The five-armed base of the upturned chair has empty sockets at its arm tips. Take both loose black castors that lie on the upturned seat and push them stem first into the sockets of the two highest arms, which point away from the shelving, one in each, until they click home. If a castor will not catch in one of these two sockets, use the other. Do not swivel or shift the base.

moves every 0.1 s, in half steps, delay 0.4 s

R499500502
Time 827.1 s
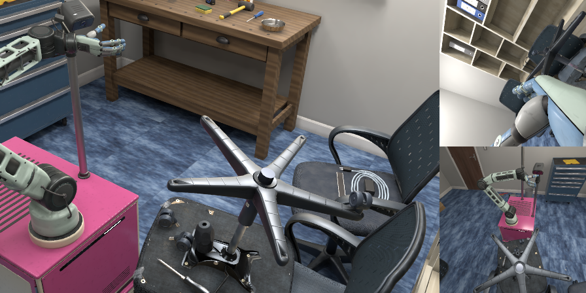C533 R419640625569483571572527436081t513490603i518589604m503590605r489590602l476588586e325666517

hold
Ri501500500r500491501l500498501
Rm501500500r500464495l502480506
Ri502500500m502500500r502446473l505455497
R501498503r502457456l506449473
Rl503468461
Rr501497482l501490471
Rl500500486
Rt500501500i500499500m500499500r500501496
R503506499496498500500t500505501i500492501m500495500r500501496
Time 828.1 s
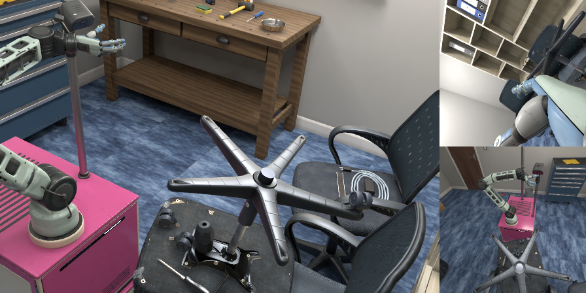C533 R419640625569483571572527437081t513490603i520589604m505590605r491534568l482535573e325666518

R510518492490494497500t500505501
R524536479479490492500t500507501i500494501m500495500
R537554469468486488500i500498500m500495500
R551568461460482485500t500502500m500499500e516534442
R561576457456478483500t500512501i500494500m500495500r500500499l501501499e525536438
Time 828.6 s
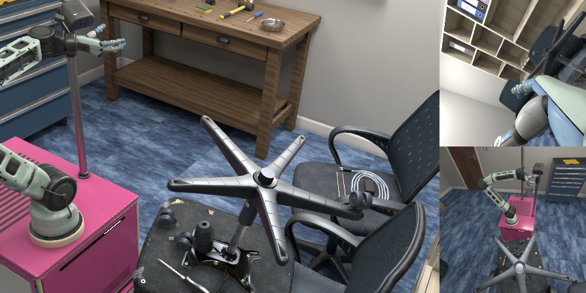C533 R420641625568484572573526437080t513492604i520584605m505587605r492534556l482532551e326667516

R565580457453478481500t500501500i501500500m500499500r500499500e527534444
R567582458451478480500t500510501i500495501m500494500r500500499e531530448
R567582461451478480500t500495499i500503500m501500500r500500501e538528453
R565580462453478481500m500501500e544526454
R560580461453478481500m500502500e544526457
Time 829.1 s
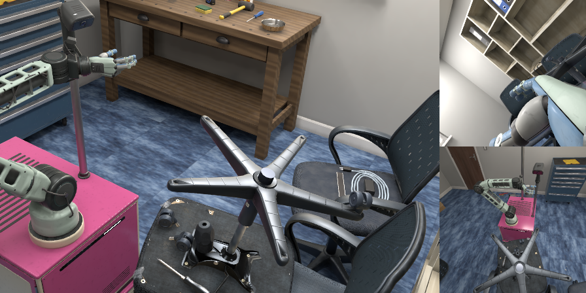C533 R432659615554503584584495446064t513503605i520577606m505581605r492534555l482533550e330676501

R555580463453478481500
R549580464453478481500
R545578464455476482500
R539578463455476482500
R534578462454476484500
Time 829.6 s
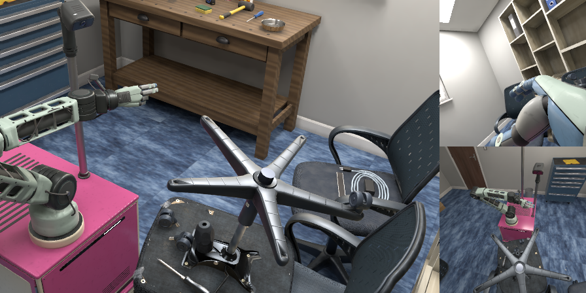C533 R449682603539534586588460476068t513499604i520580606m505580605r492534556l483533550e341683489

R531578460451476485500
R526578457449476484500
R519578456449476484500
R517576456450478486500
R515576455450478486500e511464532
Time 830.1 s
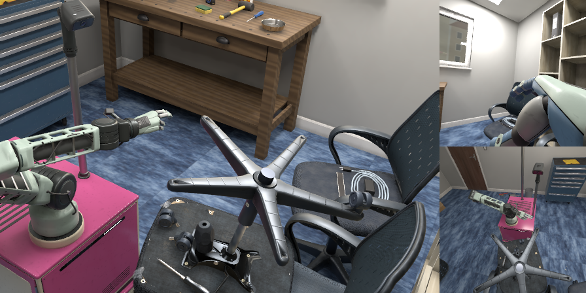C533 R460705592528563572581444517069t513499604i520580606m505580605r492534556l483533550e346683488

R513576454452478487500
R511578451450478486500
R510580448450480486500
R511584446450480486500
R513588443450480486500
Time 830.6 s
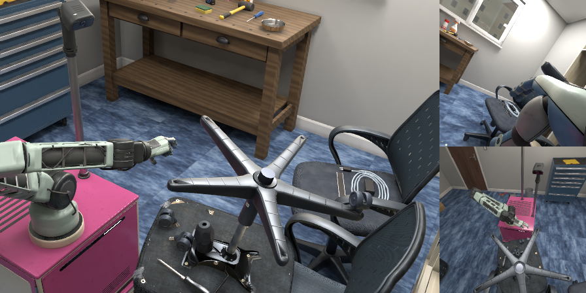C533 R465728578526587542564451559069t513499604i520580606m505580605r492534556l483533550e349676494

R515586444454482487500
R517582447461484488500
R518572457468488490500
R518562466475490492500
R512544479484492495500
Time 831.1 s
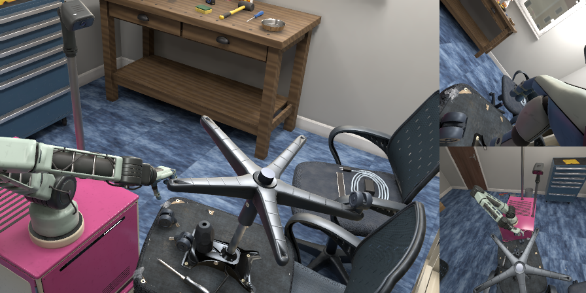C533 R469752561534594506545479587069t513499604i520580606m505580605r492534556l483533550e357671498

R509526489490496497500
R505512496494498499500
hold
hold
R499498502
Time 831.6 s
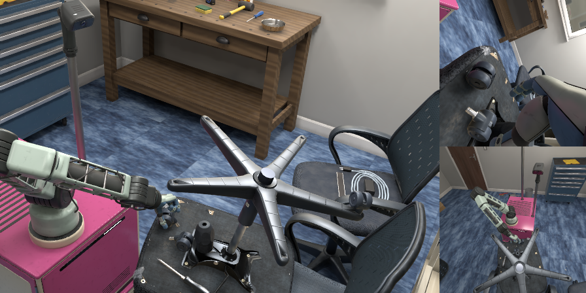C533 R474769551541591488535496594069t513499604i520580606m505580605r492534556l483533550e367671497

hold
hold
R500498504
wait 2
Rt500502500m500499500
R505508503t500504501i500499500r500500499
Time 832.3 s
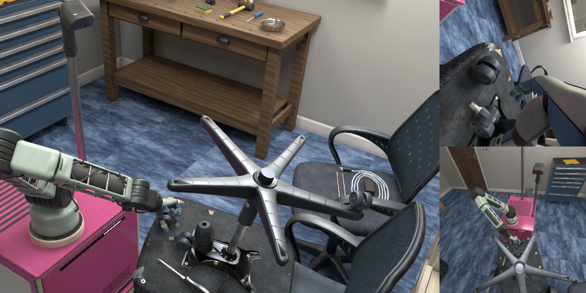C533 R474770550541590487534498594069t513499604i520580606m505580605r492534556l483533550e368670498

R511522504t500511501i500496501m500495500r500500498l500500499
R522540506497498501500t500501500i500498500m500499500r499500500l500500501
R528552507t500497500r500500501
R527554505t500495499i500501499r500500501
R523548500
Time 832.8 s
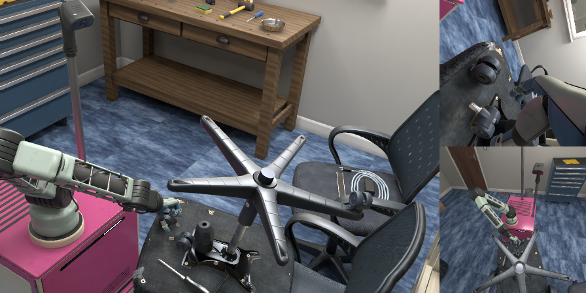C533 R475772551541590487534498594063t513503605i520579606m505578605r492534555l483533549e371671497

R520542498
R518538497t500504500i500496500m500496500
R514530497t500505500i500495500m500495500
R508518498498500499500t500502500i500499500m500499500
Rt500512500i500495500m500495499r500500499l500500499
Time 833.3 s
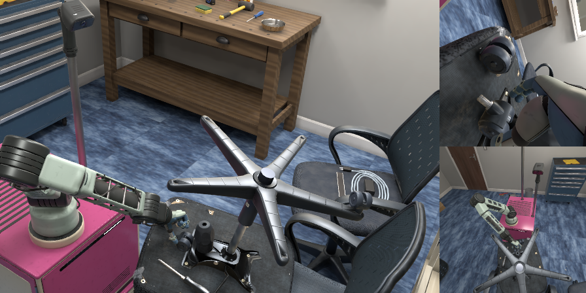C533 R483786551541590486534499594065t513501604i520578605m505578605r492534556l482533550e387676493

Rt500501500i500499500m500498500
Rt500503500i500496500m500496500
R499498502t500499500i500495500m500495500
Rm500495500
Rt500501500i500499500m500499500
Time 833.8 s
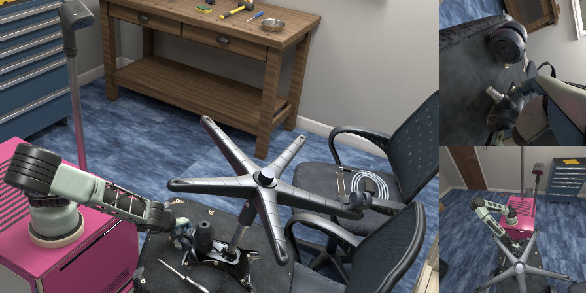C533 R485791550541590486533499594050t513509605i520572605m505572605r492534555l482533550e392679492

Rt501517498i499494500m500494499r500500499
Rt502533493i499486499m500487497r500500498l500500498
Rt504542486i498479496m499481494r500500497
Rm499480494l501500498
Rt504541485i498477495m499478493r500500498l501500498
Rr500500498
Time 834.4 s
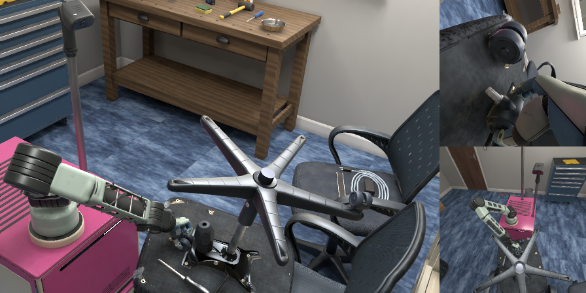C533 R485791550541590486533499594047t513510604i520569605m505569605r492534555l482533549e392679492

Rr500500498l500500498
hold
R499492502r500500498l500500498
R496482502
R493468503
R492456502
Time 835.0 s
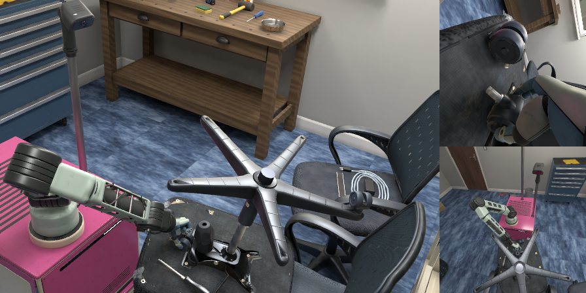C533 R485791550541590486533499594045t513512605i519569605m505569605r492533550l482533546e392679492

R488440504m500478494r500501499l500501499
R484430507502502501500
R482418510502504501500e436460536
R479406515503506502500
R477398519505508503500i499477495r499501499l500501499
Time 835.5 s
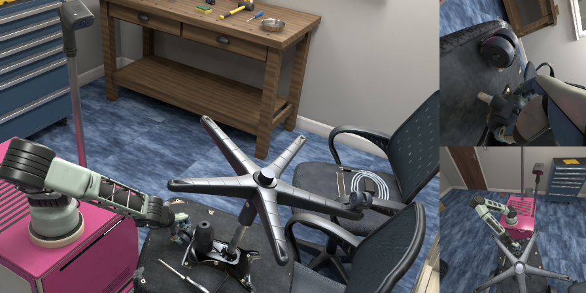C533 R483783551541590486533499594045t513512605i519569605m505569605r492533549l482533544e384674494

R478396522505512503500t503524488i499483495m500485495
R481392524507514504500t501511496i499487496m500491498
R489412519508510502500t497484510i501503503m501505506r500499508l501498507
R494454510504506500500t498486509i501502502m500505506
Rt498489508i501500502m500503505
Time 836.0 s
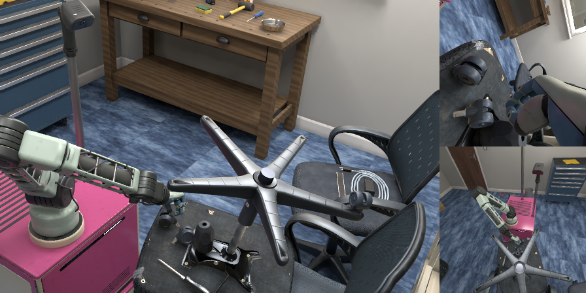C533 R478759554539591486539497592000t515545594i518551602m505548599r492535547l482535543e365663507

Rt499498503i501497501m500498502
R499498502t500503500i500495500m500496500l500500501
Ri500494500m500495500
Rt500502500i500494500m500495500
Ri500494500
